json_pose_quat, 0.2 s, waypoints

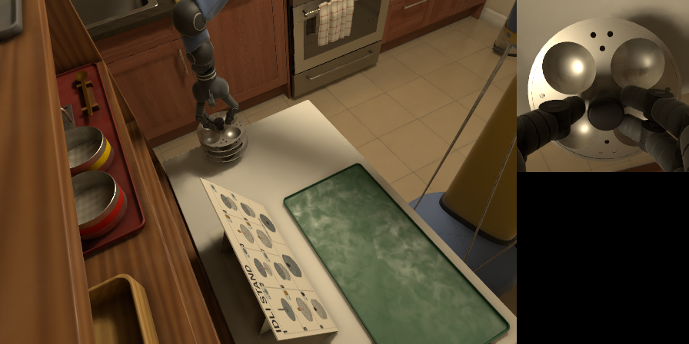R 664 -737 152, 0 0 -100, 82 -57 0, 32, tips 0 -28 176, 15 26 178, -15 26 178. Camera 1028 28 912, -33 -52 -79, -76 64 -11
{"arm": {"position": [0.664, -0.737, 0.152], "rotation": [0.001, 0.886, 0.463, 0.001], "gripper": 0.032, "thumb": [0.000, -0.028, 0.176], "index": [0.015, 0.026, 0.178], "middle": [-0.015, 0.026, 0.178]}}

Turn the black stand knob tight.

{"arm": {"position": [0.663, -0.738, 0.152], "rotation": [0.003, 0.704, 0.710, 0.001], "gripper": 0.043, "thumb": [0.000, -0.033, 0.176], "index": [0.015, 0.032, 0.178], "middle": [-0.015, 0.032, 0.178]}}
